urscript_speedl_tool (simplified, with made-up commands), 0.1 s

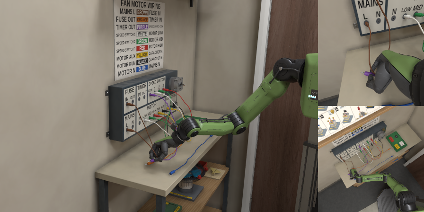R -11 599 1320, -43 79 -43, -57 13 81, 1, tips 17 34 107, 19 55 109, 6 45 64, -11 43 57. Base. Camera 647, 1 25 97, 100 -2 0

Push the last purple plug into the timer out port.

speedl(in_tool([-0.030, -0.186, -0.040, 0.20, -0.03, -0.02]), a=5)
rq_move(254)
set_thumb([-0.001, 0.009, 0.001])
set_index([0.010, -0.010, -0.010])
set_middle([0.000, -0.001, -0.011])
set_ring([0.000, 0.000, 0.000])
set_base([0.000, 0.000, 0.00])
